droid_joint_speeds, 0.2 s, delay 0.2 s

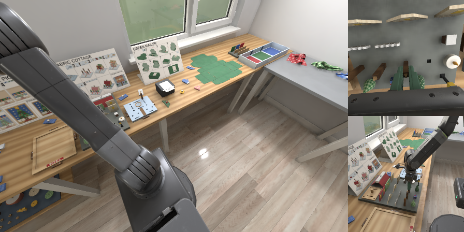R joints -23 42 98 0 39 23, 494 110 69, 0 0 -100, 0 -100 0, 11. Torso joints 433. Base. Camera -106 -40 706, 51 -33 -80, -54 -84 0

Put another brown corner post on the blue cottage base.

[0.19, -0.17, -0.09, 0.00, 0.26, -0.19, 0.99, 0.000, 0.000, 0.000, 0.00]
